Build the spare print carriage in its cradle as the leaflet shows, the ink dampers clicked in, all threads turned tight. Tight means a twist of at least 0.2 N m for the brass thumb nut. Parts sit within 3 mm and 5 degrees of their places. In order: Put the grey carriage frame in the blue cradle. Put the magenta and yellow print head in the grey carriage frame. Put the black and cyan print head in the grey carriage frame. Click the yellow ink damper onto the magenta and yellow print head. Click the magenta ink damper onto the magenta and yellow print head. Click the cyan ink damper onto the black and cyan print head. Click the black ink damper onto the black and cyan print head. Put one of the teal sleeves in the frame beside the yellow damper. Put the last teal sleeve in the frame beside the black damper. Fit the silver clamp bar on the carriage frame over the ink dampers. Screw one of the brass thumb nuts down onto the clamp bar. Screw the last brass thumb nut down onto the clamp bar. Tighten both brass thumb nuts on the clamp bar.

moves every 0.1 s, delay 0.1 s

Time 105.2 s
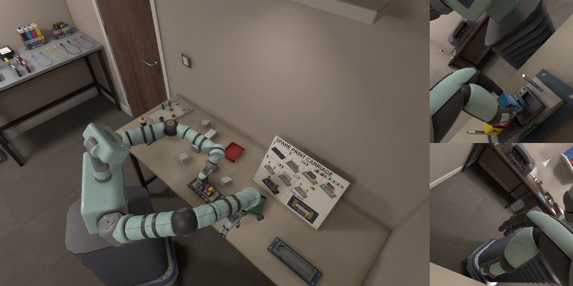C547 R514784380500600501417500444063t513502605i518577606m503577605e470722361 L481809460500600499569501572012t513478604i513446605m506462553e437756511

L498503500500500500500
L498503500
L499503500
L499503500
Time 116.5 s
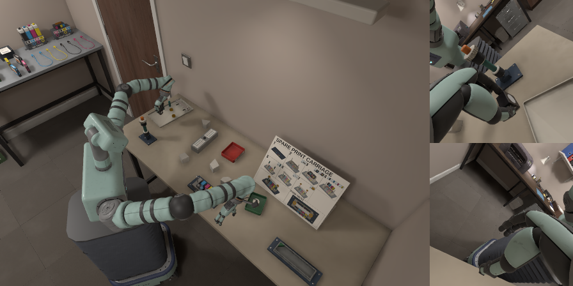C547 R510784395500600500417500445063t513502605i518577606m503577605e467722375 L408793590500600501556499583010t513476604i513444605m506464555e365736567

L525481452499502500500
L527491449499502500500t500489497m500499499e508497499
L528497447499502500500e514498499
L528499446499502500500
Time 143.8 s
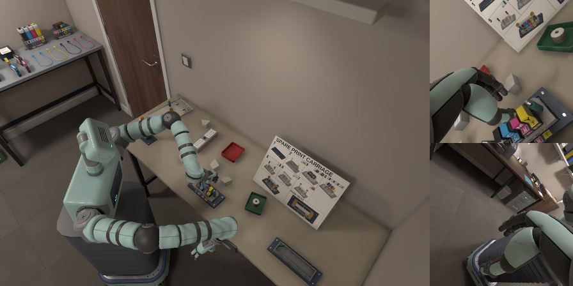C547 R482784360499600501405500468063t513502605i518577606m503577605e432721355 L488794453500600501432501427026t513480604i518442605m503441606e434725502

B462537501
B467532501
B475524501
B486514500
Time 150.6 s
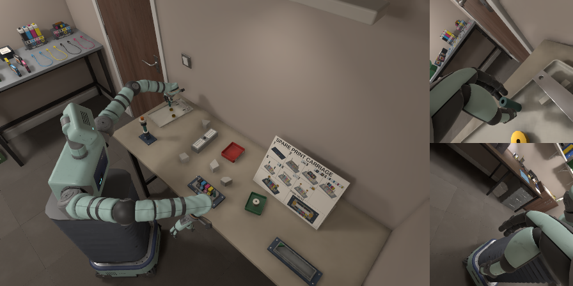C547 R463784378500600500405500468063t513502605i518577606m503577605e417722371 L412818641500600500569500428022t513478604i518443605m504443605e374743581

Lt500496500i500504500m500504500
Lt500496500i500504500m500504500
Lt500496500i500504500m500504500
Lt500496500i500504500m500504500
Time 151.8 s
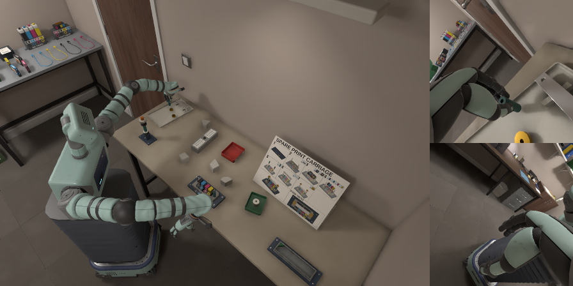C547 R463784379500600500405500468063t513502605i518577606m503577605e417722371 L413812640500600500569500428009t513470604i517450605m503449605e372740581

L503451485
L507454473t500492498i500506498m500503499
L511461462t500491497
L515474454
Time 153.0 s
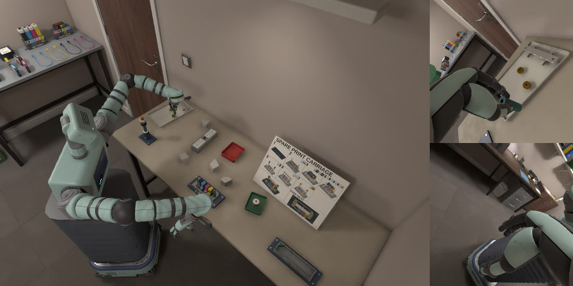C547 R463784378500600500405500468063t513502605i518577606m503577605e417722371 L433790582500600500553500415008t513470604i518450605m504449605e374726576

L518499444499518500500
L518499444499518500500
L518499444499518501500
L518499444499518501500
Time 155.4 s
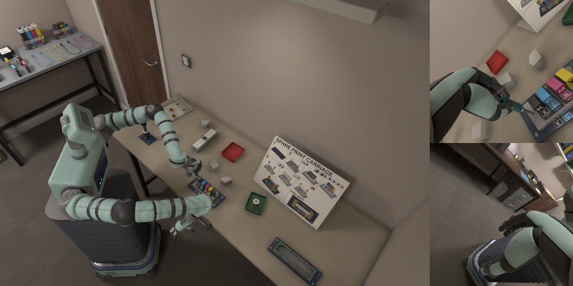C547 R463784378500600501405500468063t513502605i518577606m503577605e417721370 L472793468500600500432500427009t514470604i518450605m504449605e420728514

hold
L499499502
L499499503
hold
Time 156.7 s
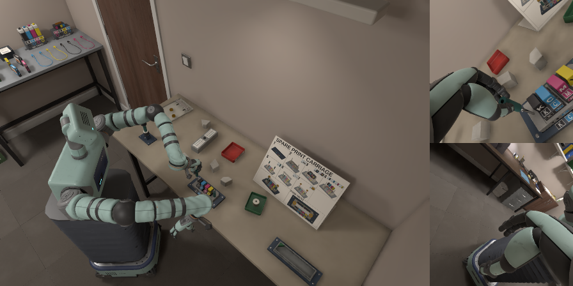C547 R463784378500600501405500468063t513502605i518577606m503577605e417721370 L472796468500600503432502427008t514471604i518450605m504450605e420729512

L498503501
L498502501
hold
L499499501
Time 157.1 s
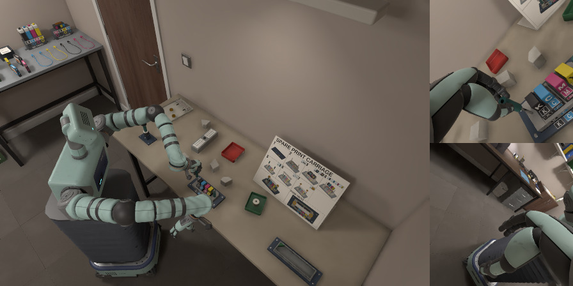C547 R463784378500600501405500468063t513502605i518577606m503577605e417721370 L472797468500600503432502427008t514471604i518450605m504450605e420730512

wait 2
L499507501
L499516501
L498520500
L499520500
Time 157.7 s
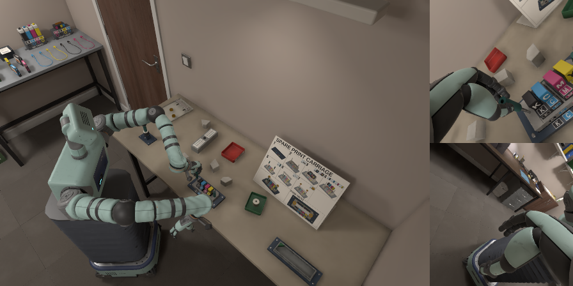C547 R463784378500600501405500468063t513502605i518577606m503577605e417721370 L472802468500600503432502427008t514471604i518450605m504450605e421734512

L499519501
L499516501
L498508501
L498501501
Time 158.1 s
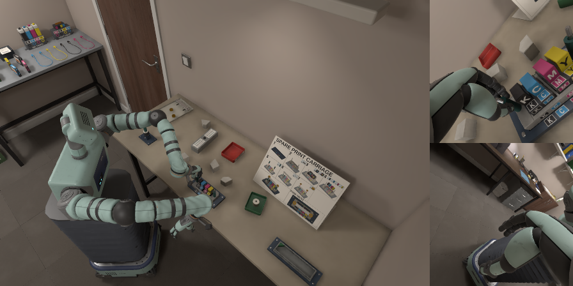C547 R463784378500600501405500468063t513502605i518577606m503577605e417721370 L472811468500600503432502427008t514471604i518450605m504450605e422738511

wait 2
Lt499494498i499504499
Lt500498500i500501500m500501500
Lt500501500i500499500m500499500
L499498501t500501500i500499500m500499500
Lt500502500i500498500m500498500
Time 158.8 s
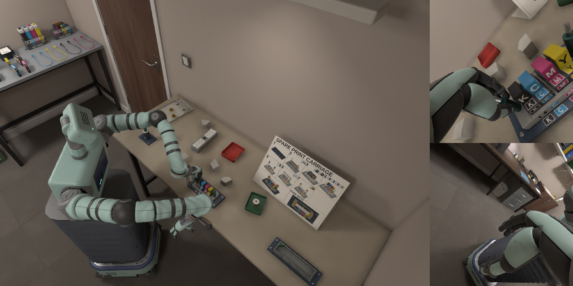C547 R463784378500600501405500468063t513502605i518577606m503577605e417721370 L471811468500600503432502427011t513472604i518449605m504448605e422738511

Lt500502500i500497500m500497500
Lt500506500i500494500m500494500
Lt500506500
Li500496500
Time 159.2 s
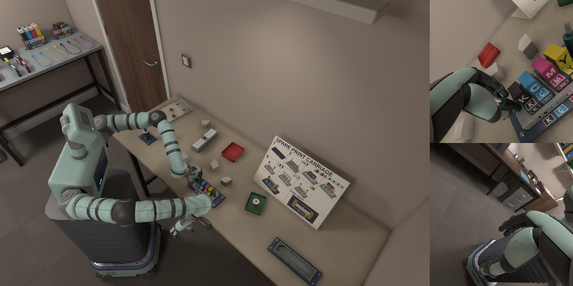C547 R463784378500600501405500468063t513502605i518577606m503577605e417721370 L472811468500600503432502427021t513477604i518444605m504443605e422738511

hold
hold
L499497500
L499495500
L499489501
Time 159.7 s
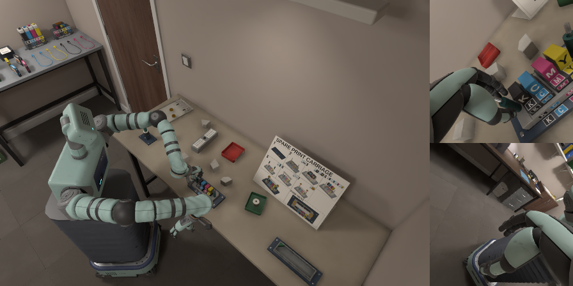C547 R463784378500600501405500468063t513502605i518577606m503577605e417721370 L472810468500600503432502427025t513479604i518442605m504442605e422738511

L499481501499500500500
L498474501
L498470501498500500500
L499471501e497489505
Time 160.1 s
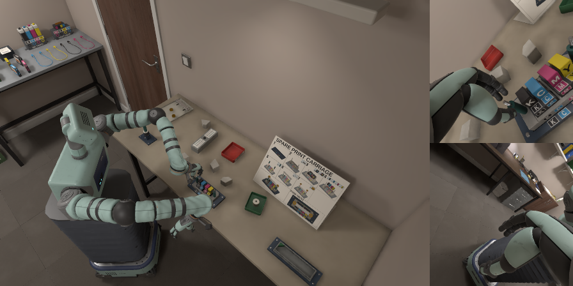C547 R463784378500600501405500468063t513502605i518577606m503577605e417721370 L472801468500600502432502427025t513479604i518442605m504442605e421731513

L499475501499500501500
L499485501
hold
hold
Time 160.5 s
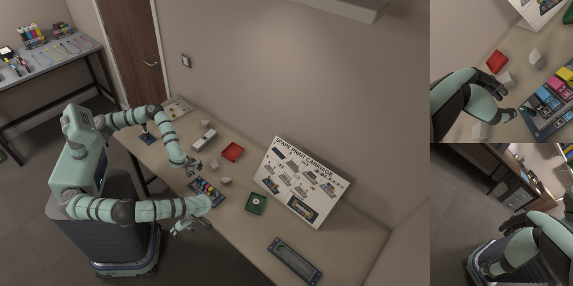C547 R463784378500600501405500468063t513502605i518577606m503577605e417722370 L471793468499600500432500427025t513479604i518442605m504442605e420728514

hold
B497503500
B490511500
B479522500
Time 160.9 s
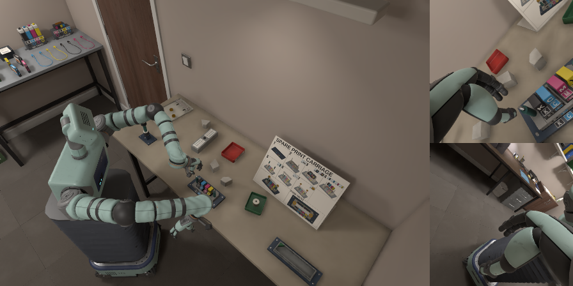C547 R462785379499600501405500468063t513502605i518577606m503577605e415721372 L470794469499600501432500427025t513479604i518442605m504442605e418728516

B470531500
B465538500
B463540501
B464538501
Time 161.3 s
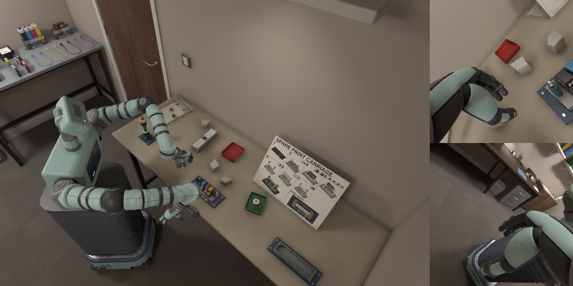C547 R445783396500600500405500467063t513502605i518577606m503577605e399721388 L453793486500600500432500427025t513479604i518442605m504442605e403728532

B469532500
B478523500
B489512500
hold
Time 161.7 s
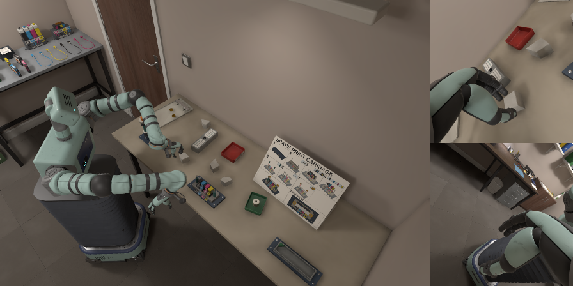C547 R435783407500600500405500467063t513502605i518577606m503577605e390722399 L443793497500600500432500427025t513479604i518442605m504442605e392729541

hold
hold
hold
hold
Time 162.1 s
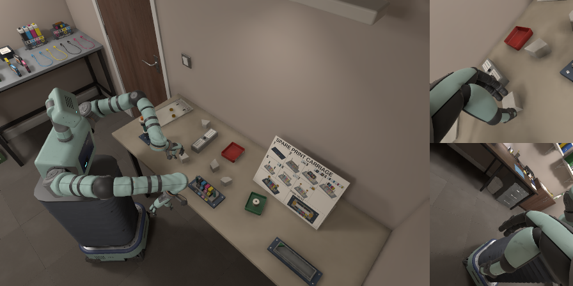C547 R437784405500600501405500468063t513502605i518577606m503577605e389722398 L445794495499600500432500427025t513479604i518442605m504442605e393728541

hold
hold
hold
hold
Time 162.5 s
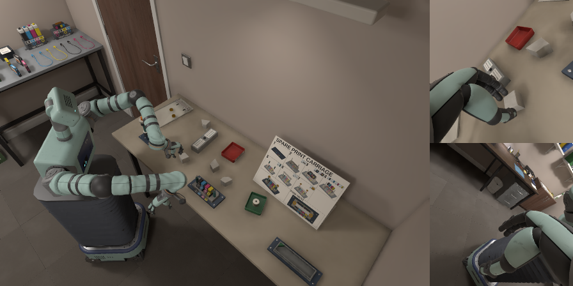C547 R436784406500600501405500467063t513502605i518577606m503577605e389722398 L444793496499600500432500427025t513479604i518442605m504442605e392728541

L499499503t500501500m500499500
L497499514t500504500i500496500m500496500
L496501527
L496503540500501500500
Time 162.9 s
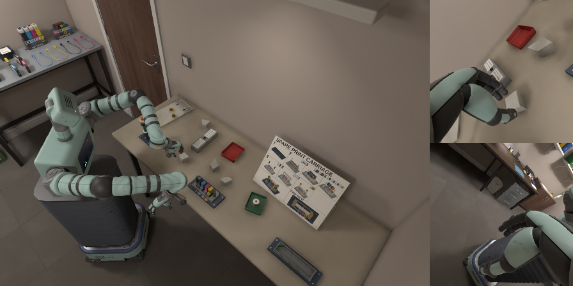C547 R436784405500600501405500467063t513502605i518577606m503577605e389721398 L444794501500600500432500427030t513482604i518439605m503439605e392728547

L496504549500502500500
L496505554
L496506556500501500500
L495505556
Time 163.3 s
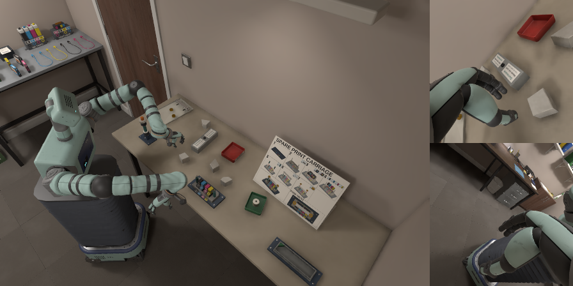C547 R436784406500600501405500468063t513502605i518577606m503577605e389722398 L443797525500600500430500429033t513483604i518438605m503438605e386727567

L495505556500501500500e480507542
L495505556e477508540
L495505556501501500500e476506535
L496505556e476507531
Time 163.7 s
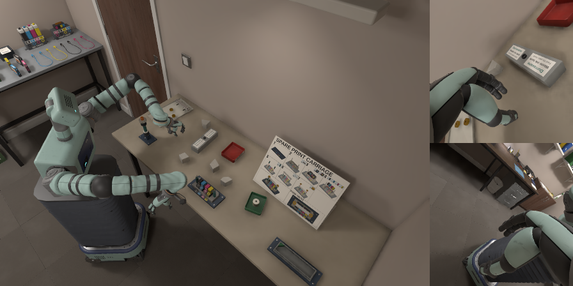C547 R436784406500600501405500468063t513502605i518577606m503577605e389722398 L441800550500600500429500430033t513483604i518438605m503438605e375730585

L496504556500501500500
L495505555500502500500
L495505555
L495505555
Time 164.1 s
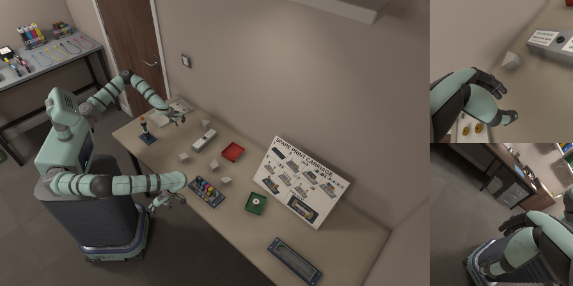C547 R436784406500600501405500467063t513502605i518577606m503577605e389722398 L439803575500600500427500431033t513483604i518438605m503438605e363732598

L496505555500501500500
L496505555
L495505555501501500500
L495504555
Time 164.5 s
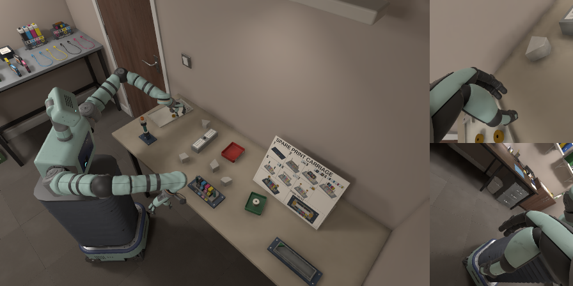C547 R436784406500600501405500467063t513502605i518577606m503577605e389722398 L438806600499600500426499432033t513483604i518438605m503438605e353735604

L496504555500501499500
L496505555500502499500
L496506554
L495509550
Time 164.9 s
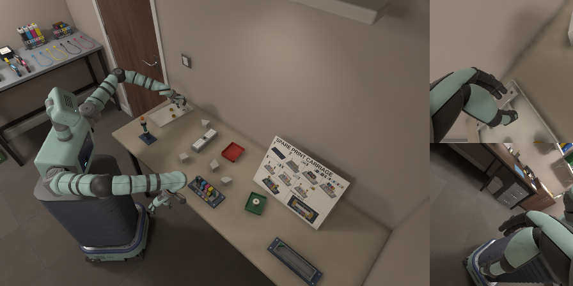C547 R436784406500600500405500467063t513502605i518577606m503577605e389722398 L437809625500600499425499434033t513483604i518438605m503438605e349738607

L496513544501501499500
L497516530
L498517516
L499510506500500500500
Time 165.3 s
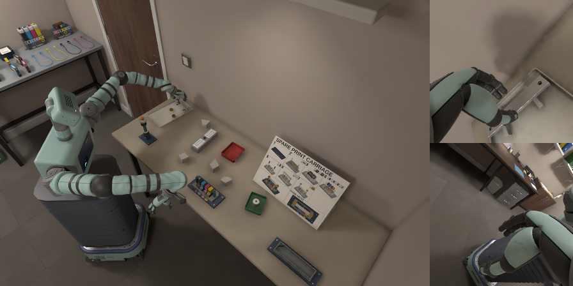C547 R436784406500600500405500467063t513502605i518577606m503577605e389722398 L436816640500600500424500435033t513483604i518438605m503438605e351744607

hold
hold
hold
hold
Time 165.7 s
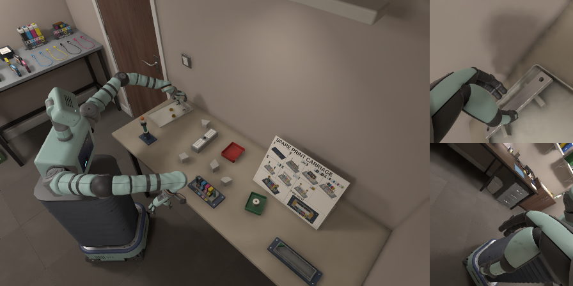C547 R436784406500600500405500467063t513502605i518577606m503577605e389722398 L436817640500600500424500435033t513483604i518438605m503438605e351744607

hold
L499498497
L499497496
hold
hold
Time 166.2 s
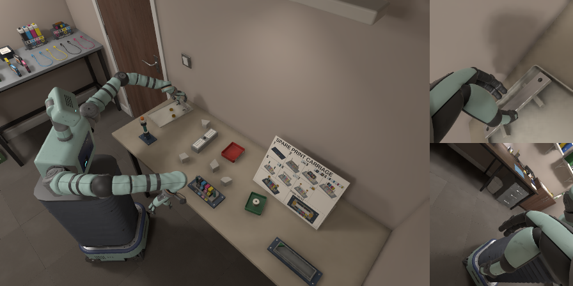C547 R436784406500600500405500467063t513502605i518577606m503577605e389722398 L436817639500600500424500435033t513483604i518438605m503438605e351744607

hold
L499504499
L498510499e508503497
L498510499e507504497
L499506499
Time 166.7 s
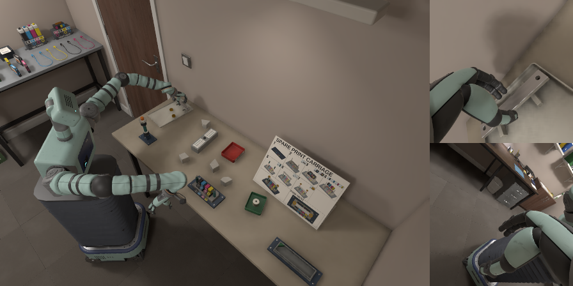C547 R436784406500600500405500467063t513502605i518577606m503577605e389722398 L436820639500600500424500435033t513483604i518438605m503438605e352745606

L499503499
hold
hold
hold
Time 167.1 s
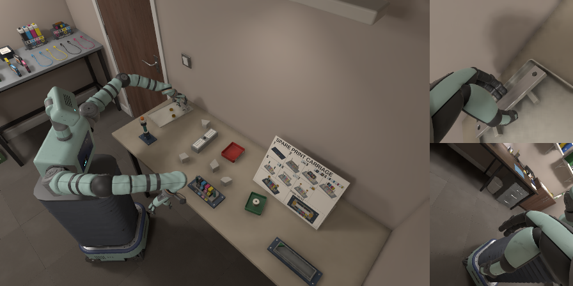C547 R436784406500600500405500467063t513502605i518577606m503577605e389721398 L436822639500600500424500435033t513483604i518438605m503438605e353746606

hold
hold
L498497499
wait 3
Lt500494500i500504500m500504500
hold
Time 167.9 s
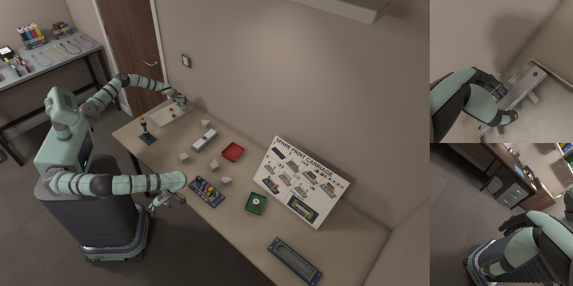C547 R436784406500600500405500467063t513502605i518577606m503577605e389721398 L435822639500600500424500435031t513482604i518439605m504439605e353746606

Li500504500m500504500
Lt500496500i500504500m500504500
Lt500496500i500504500m500504500
Li500504500m500504500
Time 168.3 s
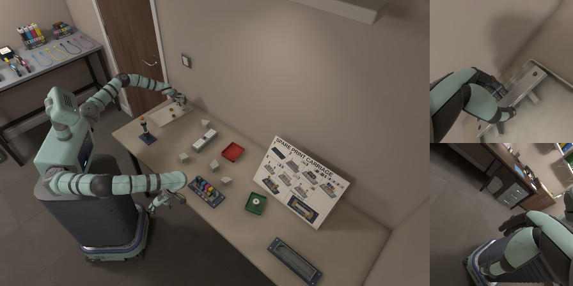C547 R436784406500600500405500467063t513502605i518577606m503577605e389721398 L435822639500600500424500435020t513477605i518444605m504444605e353746606

Lt500499500i499500500m500499500
Lt500493498i499503499m500501499
Lt501487496i499507498m500503499
Lt501484495i500510497m500505498
L499491499t501486495
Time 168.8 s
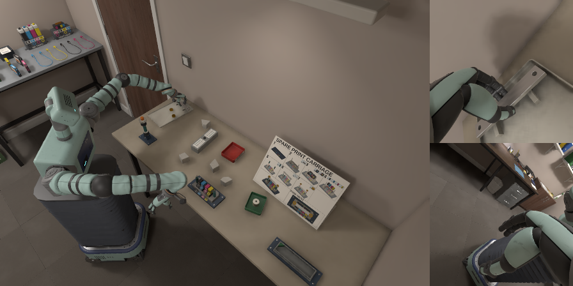C547 R436784406500600500405500467063t513502605i518577606m503577605e389721398 L435822639500600500424500435018t513475604i517444605m503444605e353746606

L498479498t501486495i500511497m500506498
L498466494
L498454488501499500500
L498451478
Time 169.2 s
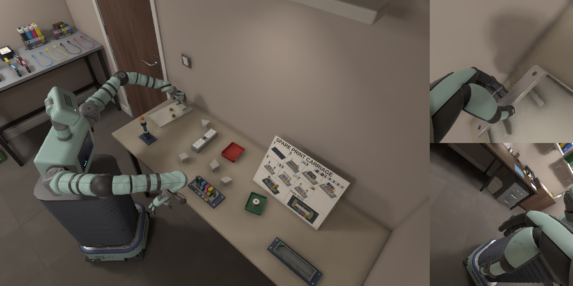C547 R436784406500600500405500467063t513502605i518577606m503577605e389721398 L435812638500600500424500435017t513475604i518445605m503445605e348739607

L497455466500499500500
L497466456
L497480448499498501500
L497490444
